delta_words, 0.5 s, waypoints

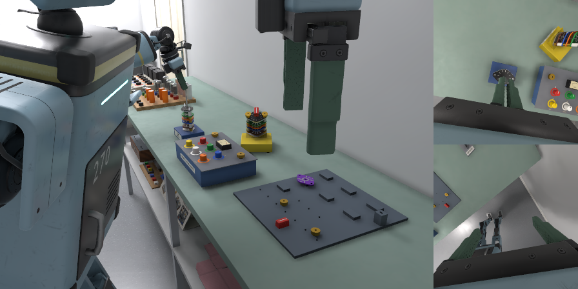R 78 106 326, 0 100 0, -2 0 -100, 110. L -145 326 1438, 30 94 13, 40 -1 -92, 7. Base. Camera 547, -2 37 93, 100 4 0

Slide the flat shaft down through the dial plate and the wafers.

R right 0 tipaway 0 L down 13 tipnear 1 tipleft 1 close 7 B500500500
